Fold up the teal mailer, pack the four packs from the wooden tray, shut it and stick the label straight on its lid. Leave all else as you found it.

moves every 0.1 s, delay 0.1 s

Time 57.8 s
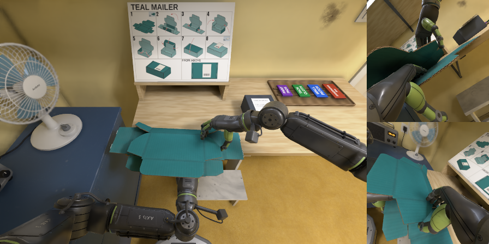C549 R527624336477597491419487557061t515509624i521585626m505584624r487585622l472586609e614583280 L508644326502569573498573431096t528521616i521391623m504389625r487392621l472396602e430619274 E500549

Rm499502503 Lm500503501
Ri500500499
Rm499502504
Rt501501500m498502504 Li500503501
R499511498i500499500m498503504 Li500502501m500502500
R499502498493501499500m498503504 Li500501500m500501500r500501500
R498492498491503502500 Lt500501500i500501500m500500501r500501500
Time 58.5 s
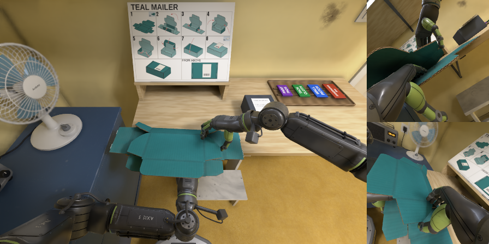C549 R527623336477597491419486557061t515508624i521585625m505583624r487585622l472586609e615583280 L508645326502569573498573431096t528521616i521391623m504389625r487392621l472396602e430619274 E500549

R498487501488505505500 Lt500503499i500501500m500500501r500501500
R498483503486507508500 Lt500504499r500500501
R498481505485508510500 Lm500502500
R498481507486509510500m501501500 Lt497501501i500503501m500503500
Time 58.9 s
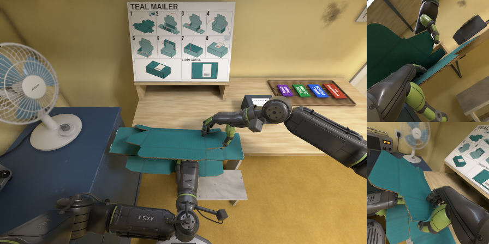C549 R527618336469593478424489564061t515509624i521584625m502586628r487585622l472586609e614582280 L508645325502569572498573431096t528524615i521390622m504388625r487391621l472396602e430619273 E500549

R499483510487509510500m501501499 Lt497499502i500504502m500504500r500502500
R500486512488510510500m501499498 Lt497499502m500505500
R500488514489510510500m501498498 Lt498499501m500505501r500502500
R500490514489510510500i501499501 Li500504501m500505501r500502500
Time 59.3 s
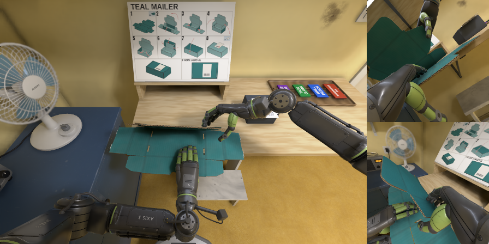C549 R526611340451581467436493576061t515509624i521585625m503586627r487585622l472586609e614583281 L508645325502569573498573431096t525524617i521390623m504389624r487391621l472396602e430619273 E500549

R499492515488510510500 Li500504501
R499494515488510510500e496502504 Lm500505501r500502501
R499496515488509510500
R500498515489509510500 Li500505502m500505502
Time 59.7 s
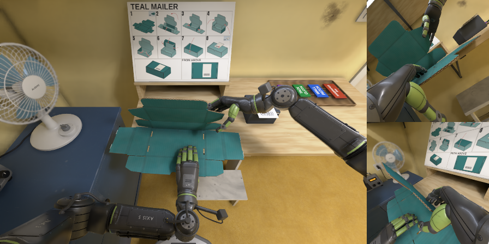C549 R525607347434565462449499586060t515509624i521584626m504585626r487585622l472586609e612584282 L508644325502569573498573431096t524523617i521391623m504390624r487392621l472396602e430619273 E500549

R500498515489509511500 Li500506502
R499497515489510511500 Lm500505502
R498498517488510510500 Li500507502m500506501r500502500
R499499518488509509500 L497501498i500508502
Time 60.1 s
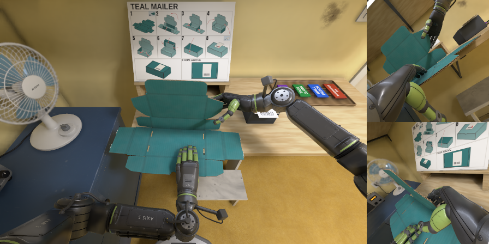C549 R525605354420546462461507592060t515509624i521584626m504585626r487585622l472586609e609587283 L508644326502569573498573431096t524524617i521392623m504390625r487393622l472396602e430619273 E500549

R499500518488509509500 L490492493495500500500i500510503e489495503
R502500517489510509500 L481484488490501501500
R518497511492508507500 L473483490489501501500i499508502m500502500r500499500
R536492504496505504500 L469487494489500500500t499499501i499500500m500497499
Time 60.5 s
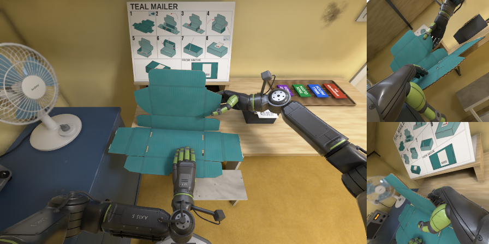C549 R524605362410527467472520594060t515509624i521584626m504585626r487585622l472586609e605590285 L504641322502574567497567426096t524524617i521400626m504395626r487394621l472396602e425617273 E500549

R547489499498502502500 L467491497489500500500t498495504i500494499e467486500
R545489497 L468495499488500501500t496492505i500493499m500498500e468483501
R527493498500500500500 L473501503487500501500t494492504i500495498e474484501
R508497499 L480506505487500501500t494494502m500501500
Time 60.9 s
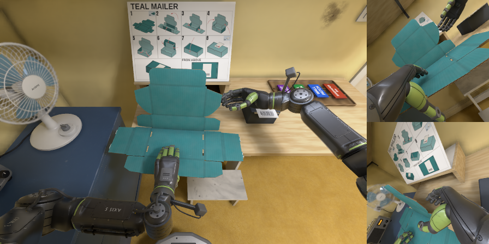C549 R543601364407522470476523594060t515510624i521584626m504585626r487585622l472586609e611588281 L490638321502584553496553416096t521520620i521396625m504393625r487393621l472396602e410611273 E500549

L488504503492500501500t496496501
Li500497499
hold
L499503499499499500500
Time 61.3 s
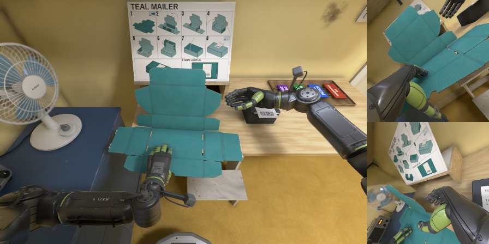C549 R545600364407522471476523594060t515510624i521584626m504585626r487585622l472586609e611587281 L485639321502590543495543410096t515513623i521395624m504392625r487393621l472396602e405608273 E500549

Lm499502501
hold
L498502500m500503501
Lm500504501
Rt500499500i500502500
R499498499t499493501i500508500m500504500r501490497l501497501 Li499500500m499504501
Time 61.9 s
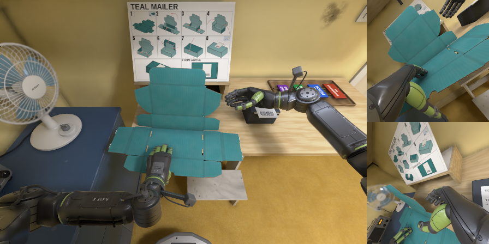C549 R545600364407522471476523594060t515510624i521584626m504585626r487585622l472586609e611587281 L485639322502590543496543410096t515513623i521394624m504392625r487393621l472396602e405608273 E500549

Rt499486500i501514500m501512500r501471486l503477498 Lm499505501
Rt500482499i502515500m502518500r502458463l507456481
Rt500485498i502513498m502517499r502469455l506459460
Ri501508498m501510499r502486462l506480457 Lm499505501
